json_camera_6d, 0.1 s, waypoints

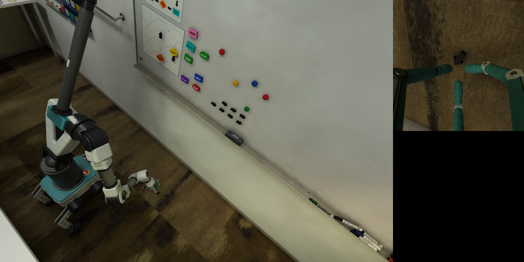R -355 521 1744, 20 61 77, -47 -63 62, 24, tips 0 -18 200, 16 10 199, -16 9 200. Base. Camera 1819, 19 -58 -79
{"arm": {"position": [-0.355, 0.521, 1.744], "rotation": [-0.862, 0.483, -0.155, -0.466, -0.633, 0.619], "gripper": 0.024, "thumb": [0.000, -0.018, 0.200], "index": [0.016, 0.010, 0.199], "middle": [-0.016, 0.009, 0.200]}, "base": [0.000, 0.000, 0.000]}

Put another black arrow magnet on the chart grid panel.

{"arm": {"position": [-0.357, 0.537, 1.745], "rotation": [-0.923, 0.158, 0.352, -0.004, -0.917, 0.400], "gripper": 0.024, "thumb": [0.000, -0.020, 0.200], "index": [0.016, 0.010, 0.200], "middle": [-0.016, 0.010, 0.199]}, "base": [0.000, 0.000, 0.000]}
